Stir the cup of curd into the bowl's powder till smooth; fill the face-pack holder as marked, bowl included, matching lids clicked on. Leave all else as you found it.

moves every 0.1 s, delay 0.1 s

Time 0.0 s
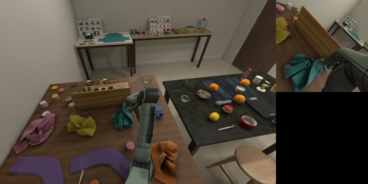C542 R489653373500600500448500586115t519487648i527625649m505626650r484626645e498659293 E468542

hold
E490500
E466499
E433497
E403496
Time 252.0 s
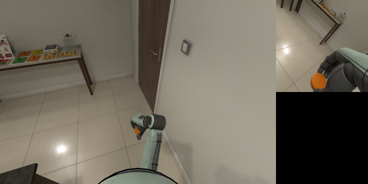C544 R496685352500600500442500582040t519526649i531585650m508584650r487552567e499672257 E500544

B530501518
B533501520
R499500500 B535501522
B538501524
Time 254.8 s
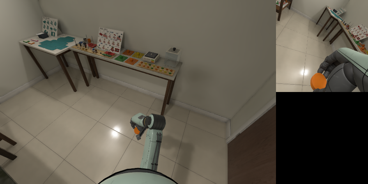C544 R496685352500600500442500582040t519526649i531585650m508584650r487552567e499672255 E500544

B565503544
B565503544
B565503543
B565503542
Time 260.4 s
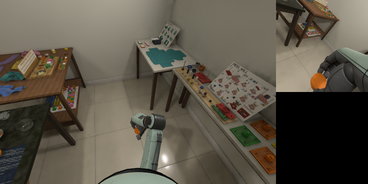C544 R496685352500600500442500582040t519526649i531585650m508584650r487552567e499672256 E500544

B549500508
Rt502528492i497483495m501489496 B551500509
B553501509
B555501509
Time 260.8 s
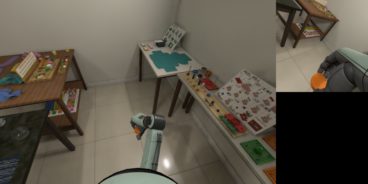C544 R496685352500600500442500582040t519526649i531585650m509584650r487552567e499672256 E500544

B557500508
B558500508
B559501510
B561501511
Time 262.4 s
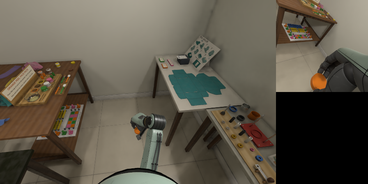C544 R496685352500600500442500582040t519525649i530585650m508584649r487552567e499672255 E500544

B567500510
B566501512
B566501512
B565501509
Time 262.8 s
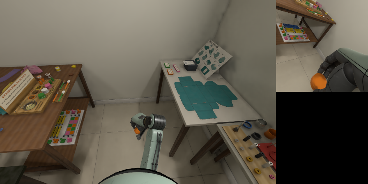C544 R496685352500600500442500582040t519525649i530585650m508584649r487552567e499672255 E500544

B564500509
B563500509
B562501511
B561501511
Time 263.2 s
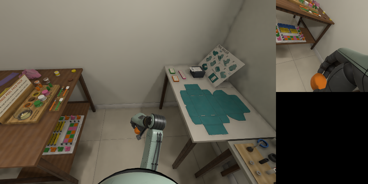C544 R496685352500600500442500582040t519525649i530585650m508584649r487552567e499672255 E500544

B560501508
B558500508
B556500508
B555501509
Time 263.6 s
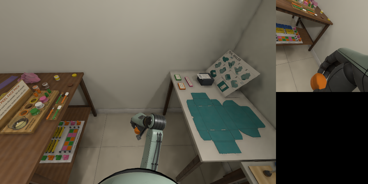C544 R496685351500600500442500582040t519525649i530585650m508584649r487552567e499672255 E500544

B554501510
B552500507
B550500506
B548500508
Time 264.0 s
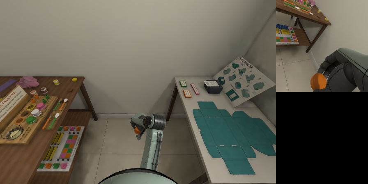C544 R496685351500600500442500582040t519525649i530585650m508584649r487552567e499672255 E500544

B546501508
B543501508
B541500506
B539500504
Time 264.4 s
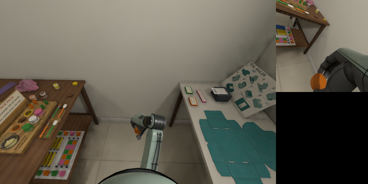C544 R496685351500600500442500582040t519525649i530585650m508584649r487552567e499672256 E500544

B537500506
B534500506
B531500505
B529500505
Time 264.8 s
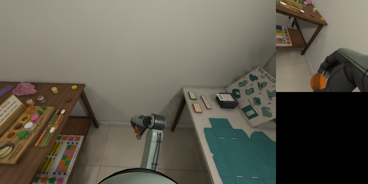C544 R496685351500600500442500582040t519525649i530585650m508584649r487552567e499672256 E500544

B526500505
B523500504
B521500503
B518500503
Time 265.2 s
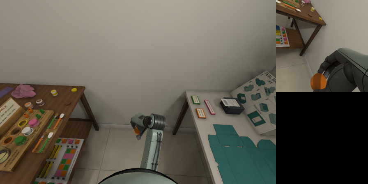C544 R496685352500600500442500582040t519525649i530585650m508584649r487552567e499672257 E500544

B515500503
B512500503
B510500502
B507500501
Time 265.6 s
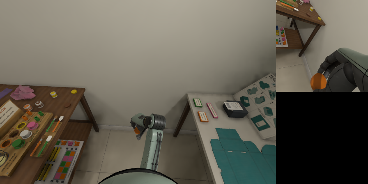C544 R496685352500600500442500582040t519525649i530585650m508584649r487552567e499672258 E500544

hold
hold
hold
B501500501
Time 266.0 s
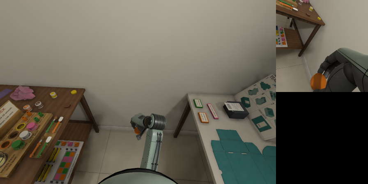C544 R496685352500600500442500582040t519525649i530585650m508584649r487552567e499672259 E500544

B506500506
B514500515
Rt503529492i498484496 B523500524
R499501502 B530501532
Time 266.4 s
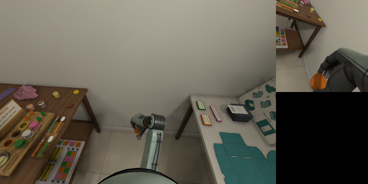C544 R496685352500600501442499582040t519525649i530585650m508584649r487552567e499672258 E500544

B537501540
B543502545
B549502550
R499501501 B553503555
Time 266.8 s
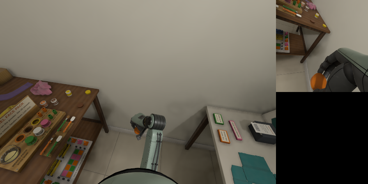C544 R496685352500600500442500582040t519526649i530585650m508584650r487552567e500672256 E500544

B557503560
B559503562
B560504563
B561504565
